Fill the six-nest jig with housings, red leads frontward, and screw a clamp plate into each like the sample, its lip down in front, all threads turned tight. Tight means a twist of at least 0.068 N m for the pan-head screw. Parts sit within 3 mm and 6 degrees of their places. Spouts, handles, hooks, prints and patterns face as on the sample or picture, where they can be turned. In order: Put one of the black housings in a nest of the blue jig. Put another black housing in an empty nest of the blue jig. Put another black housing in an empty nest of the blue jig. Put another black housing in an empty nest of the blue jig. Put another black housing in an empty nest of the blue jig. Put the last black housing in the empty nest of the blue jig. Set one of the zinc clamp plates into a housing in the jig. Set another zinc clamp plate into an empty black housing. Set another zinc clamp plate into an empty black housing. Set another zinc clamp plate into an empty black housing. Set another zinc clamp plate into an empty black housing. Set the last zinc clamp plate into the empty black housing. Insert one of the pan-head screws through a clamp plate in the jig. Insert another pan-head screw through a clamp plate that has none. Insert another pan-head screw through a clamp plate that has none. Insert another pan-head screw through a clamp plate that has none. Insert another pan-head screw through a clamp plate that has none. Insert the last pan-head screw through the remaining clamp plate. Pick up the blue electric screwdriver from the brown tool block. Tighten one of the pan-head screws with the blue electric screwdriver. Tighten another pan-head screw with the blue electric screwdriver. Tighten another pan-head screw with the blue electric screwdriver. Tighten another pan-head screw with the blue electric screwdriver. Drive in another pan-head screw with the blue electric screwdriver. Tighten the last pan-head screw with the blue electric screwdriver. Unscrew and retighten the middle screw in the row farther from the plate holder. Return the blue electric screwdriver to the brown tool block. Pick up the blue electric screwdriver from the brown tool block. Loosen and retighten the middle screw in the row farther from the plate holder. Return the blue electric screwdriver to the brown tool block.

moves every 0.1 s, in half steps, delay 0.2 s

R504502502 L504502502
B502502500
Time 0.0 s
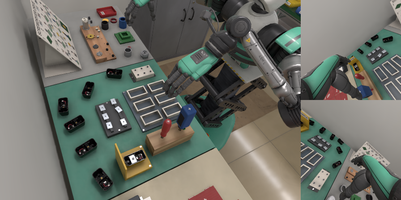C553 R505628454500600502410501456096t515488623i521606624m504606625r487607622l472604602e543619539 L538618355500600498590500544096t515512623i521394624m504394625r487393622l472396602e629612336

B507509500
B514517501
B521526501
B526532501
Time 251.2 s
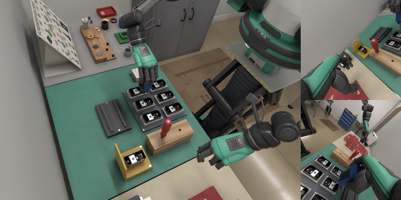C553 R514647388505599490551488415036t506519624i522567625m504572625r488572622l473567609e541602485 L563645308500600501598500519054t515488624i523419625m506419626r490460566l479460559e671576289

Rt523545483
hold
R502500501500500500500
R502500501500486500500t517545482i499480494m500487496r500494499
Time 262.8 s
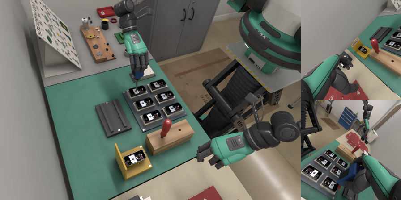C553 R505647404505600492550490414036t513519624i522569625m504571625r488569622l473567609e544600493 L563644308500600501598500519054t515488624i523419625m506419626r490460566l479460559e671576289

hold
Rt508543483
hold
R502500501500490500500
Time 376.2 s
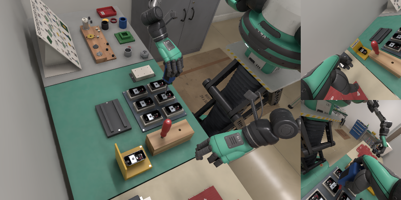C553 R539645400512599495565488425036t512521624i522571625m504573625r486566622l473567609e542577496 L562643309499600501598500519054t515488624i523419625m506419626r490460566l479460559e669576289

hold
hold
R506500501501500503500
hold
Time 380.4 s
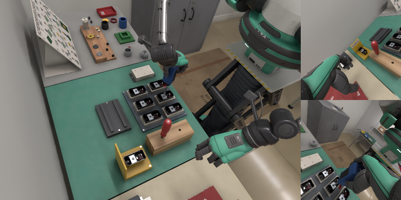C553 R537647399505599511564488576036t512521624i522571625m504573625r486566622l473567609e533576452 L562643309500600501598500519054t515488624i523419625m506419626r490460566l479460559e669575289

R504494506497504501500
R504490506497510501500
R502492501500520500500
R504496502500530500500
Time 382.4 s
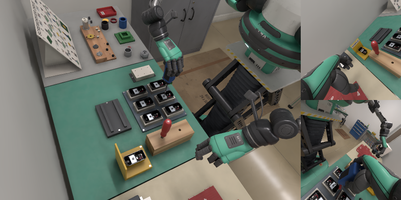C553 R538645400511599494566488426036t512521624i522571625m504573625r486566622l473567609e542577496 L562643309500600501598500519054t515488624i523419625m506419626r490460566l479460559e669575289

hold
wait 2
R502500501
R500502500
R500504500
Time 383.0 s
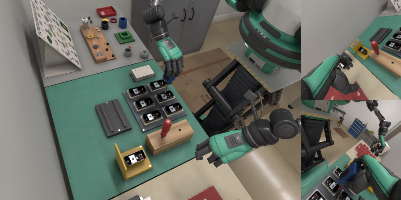C553 R539645400510599494565489425036t512521624i522571625m504573625r486566622l473567609e542577497 L562643309500600501598500519054t515488624i523419625m506419626r490460566l479460559e669575289

R502504501
R503504504500498500500
R503504504500496500500
R504502502500494500500
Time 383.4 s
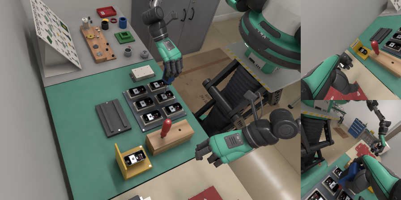C553 R538646400510599494565489425036t512521624i522571625m504573625r486566622l473567609e542577497 L562643309500600501598500519054t515488624i523419625m506419626r490460566l479460559e669575289

R505500503499492502500
R505500504499490502500
R501500503500490500500
hold
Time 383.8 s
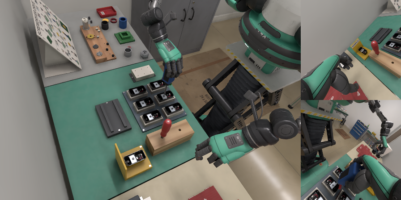C553 R538647400510599494569488428036t512521624i522571625m504573625r486566622l473567609e542578496 L562643309500600501598500519054t515488624i523419625m506419626r490460566l479460559e669575289

R504500502
hold
hold
R501500503500486500500
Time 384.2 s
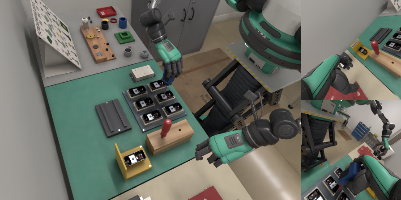C553 R538647400511599494571488431036t512521624i522571625m504573625r486566622l473567609e541578495 L562643309500600501598500519054t515488624i523419625m506419626r490460566l479460559e669575289

R499500502500468500500e474502447
R503500499501448503500
R503500499501434503500
R501500498502426501500e468506402
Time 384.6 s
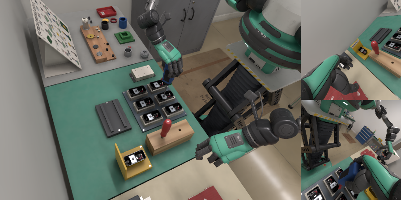C553 R538647400512599496581488443036t512521624i522571625m504573625r486566622l473567609e539578491 L562643309500600501598500519054t515488624i523419625m506419626r490460566l479460559e669575289

R499500502500424500500
R497500501500424500500e479502401
R502500501501426503500
R503500499501426503500
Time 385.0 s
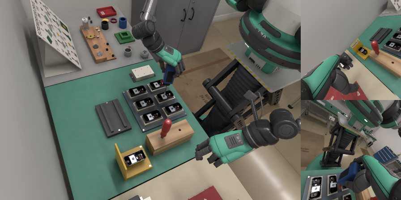C553 R537647400512599502599488493036t512521624i522571625m504573625r486566622l473567609e534579476 L562643309500600501598500519054t515488624i523419625m506419626r490460566l479460559e669575289

R503500499501426503500e495502411
R503500499501426503500
R503500499501428503500e502496423
R502500496502444501500
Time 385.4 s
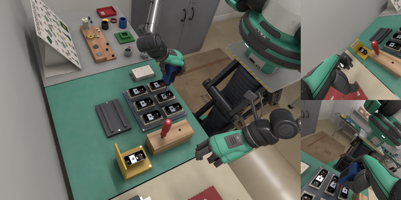C553 R537647400509599508588489547036t512521624i522571625m504573625r486566622l473567609e532578461 L562643309500600501598500519054t515488624i523419625m506419626r490460566l479460559e669576289

R501500498502462501500
R503500504499480502500
R503500504499494502500
hold
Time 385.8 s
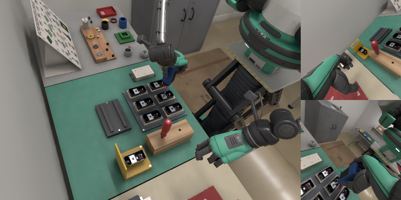C553 R536647399505599511565488575036t512521624i522571625m504573625r486566622l473567609e533576452 L562643309500600501598500519054t515488624i523419625m506419626r490460566l479460559e669575289

hold
R505494503499506502500
R504488500499512502500
R498490499498520499500
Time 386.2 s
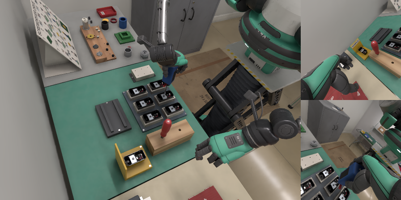C553 R536647399505599511564488576036t512521624i522571625m504573625r486566622l473567609e533576452 L562643309500600501598500519054t515488624i523419625m506419626r490460566l479460559e669575289

R495496496498526499500
R494498490500536500500e502510492
R493498488500542500500e501508489
R495500491500536500500
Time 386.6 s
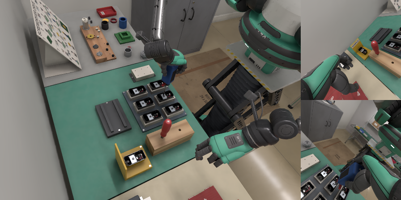C553 R536645398507599510576489564036t512521624i522571626m504573625r486566622l473567609e532577454 L562643309500600501598500519054t515488624i523419625m506419626r490460566l479460559e669575289

R500500496499524502500
R503498499
R501498503498502499500
hold
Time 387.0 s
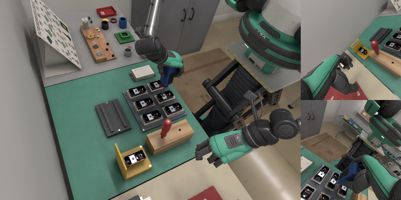C553 R534646396508599508589489545036t512521624i522571626m504573625r486566622l473567609e532577455 L562643309500600501598500519054t515488624i523419625m506419626r490460566l479460559e669576289

R504500502500500500500
hold
hold
hold
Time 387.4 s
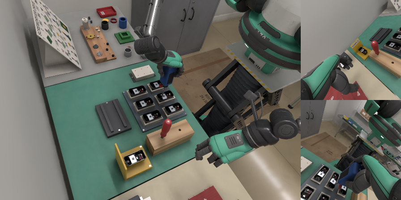C553 R534645396509599508589489545036t512521624i522571626m504573625r486566622l473567609e532577456 L562643309500600501598500519054t515488624i523419625m506419626r490460566l479460559e669576289

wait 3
R505500503
R507504504
R506508505
R505510504
R504508502
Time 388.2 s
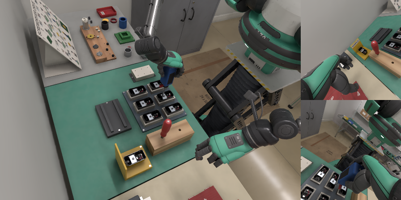C553 R534646396509599508589489545036t512521624i522571626m504573625r486566622l473567609e532578456 L562643309500600501598500519054t515488624i523419625m506419626r490460566l479460559e669576289

R504506502
R505504503
R507502504
R509500504
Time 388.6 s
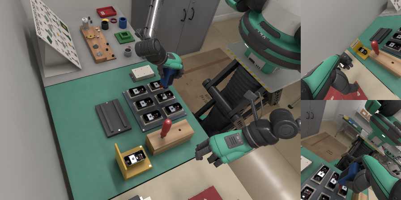C553 R534648396509599508589489545036t512521624i522571626m504573625r486566622l473567609e532579456 L562643309500600501598500519054t515488624i523419625m506419626r490460566l479460559e669576289

hold
R507498504
R508498502
R508498502
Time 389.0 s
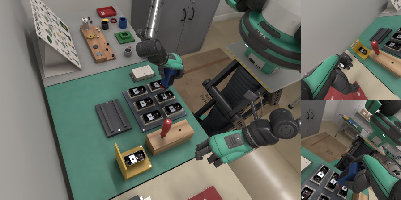C553 R535648397509599508589489545036t512521624i522571626m504573625r486566622l473567609e532579456 L562643309500600501598500519054t515488624i523419625m506419626r490460566l479460559e669576289

R508498502
R507500504
Rt505541484m500484494r501498499
hold
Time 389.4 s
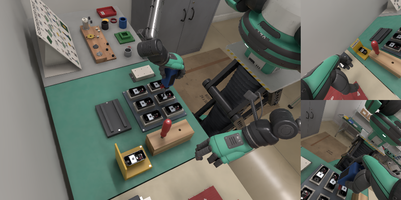C553 R536648396508599508589489545036t512521624i522571626m504573625r486566622l473567609e532579456 L562643309500600501598500519054t515488624i523419625m506419626r490460566l479460559e669576289

R505498503
Rr501496499
hold
hold
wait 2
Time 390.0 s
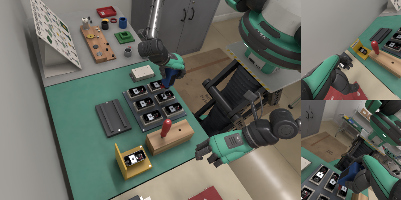C553 R536648396508599507589490545036t512521624i522571626m504573625r486566622l473567609e532579457 L562643309500600501598500519054t515488624i523419625m506419626r490460566l479460559e669576289

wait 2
R505498503
R507498504
R509498504
R509500504
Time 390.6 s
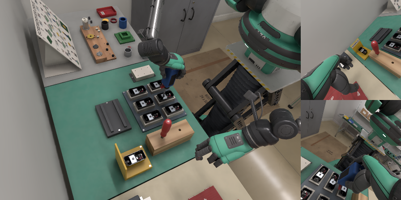C553 R537648397508599508589490545036t512521624i522571626m504573625r486566622l473567609e532579457 L562643309500600501598500519054t515488624i523419625m506419626r490460566l479460559e669576289

hold
R507500504
R509498504
hold
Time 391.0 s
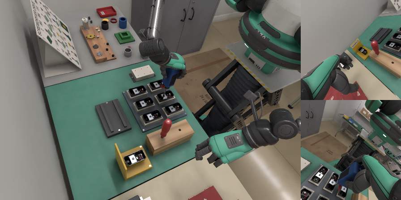C553 R537648397508599507589490545036t512521624i522571626m504573625r486566622l473567609e532579457 L562643309500600501598500519054t515488624i523419625m506419626r490460566l479460559e669576289

hold
hold
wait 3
R497500501
R491498500
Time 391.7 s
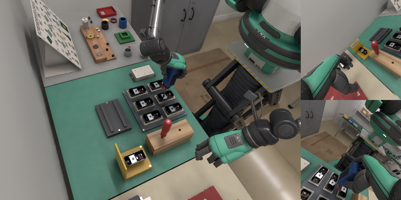C553 R538648397507599507589490545036t512521624i522571626m504573625r486566622l473567609e532578458 L562643309500600501598500519054t515488624i523419625m506419626r490460566l479460559e669576289

R494490499
R500482500501502498500e502494479
R501482503501508498500
R505490504500518500500
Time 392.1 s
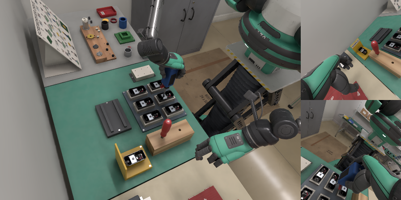C553 R536647397508599508589489545036t512521624i522571626m504573625r486566622l473567609e532579457 L562643309500600501598500519054t515488624i523419625m506419626r490460566l479460559e669576289

R504496506500532500500
R507500508500546500500
R508500511500558500500e501510538
R505500512501568498500e504504546
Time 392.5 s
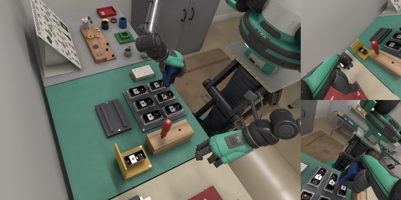C553 R536645397509599507594489533036t512521624i522571626m504573625r486566622l473567609e532577460 L562643309500600501598500519054t515488624i523419625m506419626r490460566l479460559e669576289

R505500512501572498500e509504555
R508500511500572500500e513504560
R511500510500572500500e517506562
R509500509501570498500e518504558
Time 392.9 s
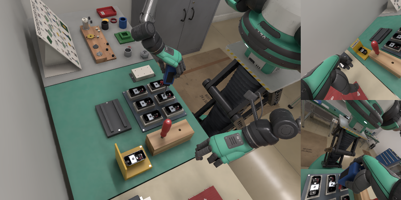C553 R537645398512599503598488486036t512521624i522571626m504573625r486566622l473567609e533577474 L562643309500600501598500519054t515488624i523419625m506419626r490460566l479460559e669575289

R509500509501562498500e518504549
R507498508500552500500e518504540
R506498505500536500500e510500520
R505500507498520499500
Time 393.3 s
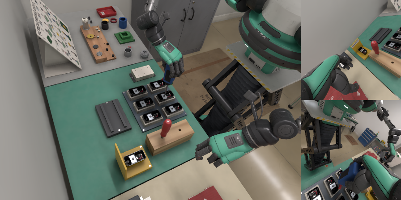C553 R538646400513599497579488439036t512521624i522571626m504573625r486566622l473567609e539577490 L562643309500600501598500519054t515488624i523419625m506419626r490460566l479460559e669576289

R503502504500508500500t504541484i498476492m501484494r501497499
hold
R505498503499500502500
hold
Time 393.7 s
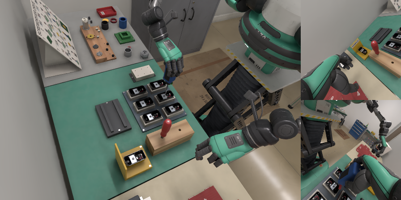C553 R539646400512599495566488426036t512521624i522571626m504573625r486566622l473567609e542577496 L562643309500600501598500519054t515488624i523419625m506419626r490460566l479460559e669576289

hold
R502500501500500500500
R502500501
hold
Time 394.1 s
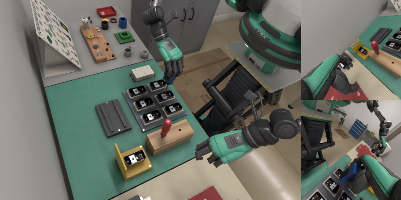C553 R539646400512599494566488426036t512521624i521571626m504573625r486566622l473567609e542577496 L562643309500600501598500519054t515488624i523419625m506419626r490460566l479460559e669576289

hold
R499500502
R497500501
R499502502
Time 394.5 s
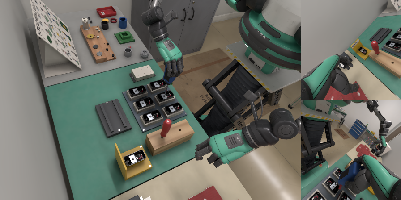C553 R539646400512599495566488426036t512521624i521571626m504573625r486566622l473567609e542577496 L562643309500600501598500519054t515488624i523419625m506419626r490460566l479460559e669576289

R502504501
R502506501500498500500
R501504503500496500500
R503502504500494500500
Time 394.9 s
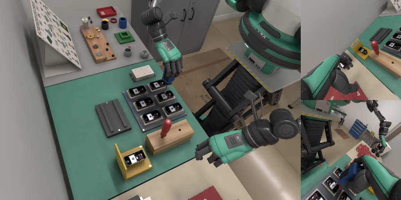C553 R538646400512599495566488426036t512521624i521571626m504573625r486566622l473567609e542578496 L562643309500600501598500519054t515488624i523419625m506419626r490460566l479460559e669576289

R504500502500492500500
R505500503499490502500
R506500501501490503500
hold
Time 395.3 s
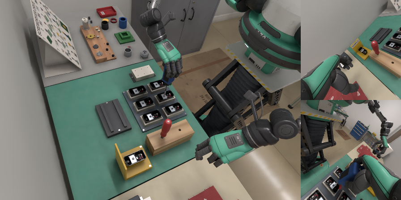C553 R538647400513599495569488429036t512521624i521571626m504573625r486566622l473567609e541578494 L562643309500600501598500519054t515488624i523419625m506419626r490460566l479460559e669576289

hold
hold
R501500503500486500500
R501500503500468500500
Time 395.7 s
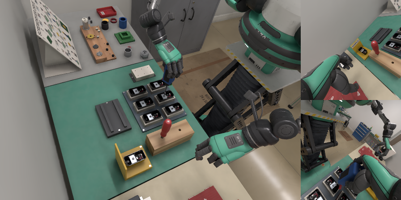C553 R538647400512599496572489432036t512521624i521571626m504573625r486566622l473567609e540578493 L562643309500600501598500519054t515488624i523419625m506419626r490460566l479460559e669576289

R502502501500450500500e469506427
R500502500500434500500
R500500500500426500500e469506400
R502500501500426500500
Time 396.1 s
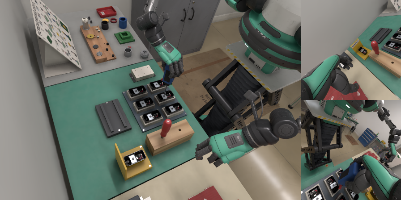C553 R538647400513599498585488449036t512521624i521571625m504573625r486566622l473567609e537578487 L562643309500600501598500519054t515488624i523419625m506419626r490460566l479460559e669576289

R499502502500426500500
R500502500500426500500e486504400
R504500497501426503500
R504500497501426503500
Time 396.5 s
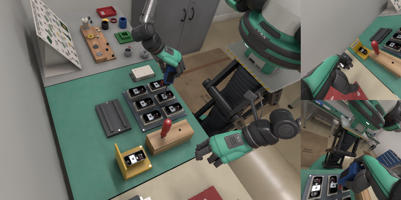C553 R537647400513599504599487501036t512521624i521571625m504573625r486566622l473567609e533579471 L562643309500600501598500519054t515488624i523419625m506419626r490460566l479460559e669576289

R500502500500426500500e500500418
R504502502499430502500
R502502501499444502500
R504500502499462502500
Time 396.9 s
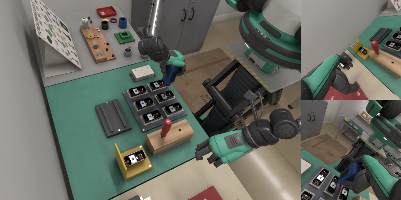C553 R537647400509599510584487553036t512521624i521571625m504573625r486566622l473567609e532578457 L562643309500600501598500519054t515488624i523419625m506419626r490460566l479460559e669575289

R501502503500482500500
hold
hold
hold
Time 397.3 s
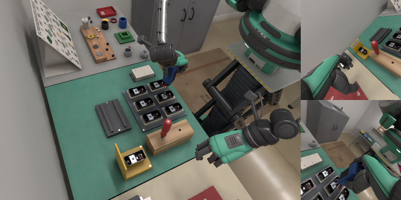C553 R536647400505599511564488576036t512521624i521571625m504573625r486566622l473567609e533577452 L562643309500600501598500519054t515488624i523419625m506419626r490460566l479460559e669576289

R505496503499504502500e502496483
R505492503499510502500e502488483
R502492501500520500500e502488483
R502496501500528500500e501500494
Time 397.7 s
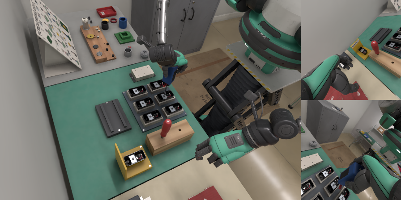C553 R536647400505599511565488575036t512521624i521571625m504573625r486566622l473567609e533576452 L562643309500600501598500519054t515488624i523419625m506419626r490460566l479460559e669576289

R504498502500542500500
R505498503500556500500e498510517
R505498504500566500500
R506498505499570502500
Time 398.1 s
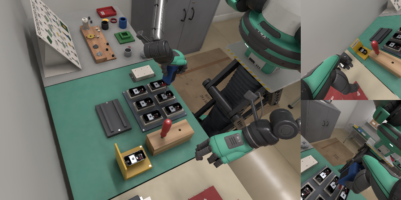C553 R537646399508599510579488559036t512521624i521571625m504573625r486566622l473567609e532574454 L562643309500600501598500519054t515488624i523419625m506419626r490460566l479460559e669575289

R506500505500572500500
R507498504500572500500
R504498506498572499500
R504498506498574499500
